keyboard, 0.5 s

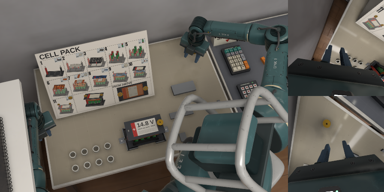R 227 1288 821, 1 100 -2, 85 -1 -53, 40. L -347 1226 438, 0 100 -1, 86 0 50, 26. Base. Camera 2144, 1 90 44, 100 -2 0

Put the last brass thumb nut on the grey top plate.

R> d24 f15 w54 e6
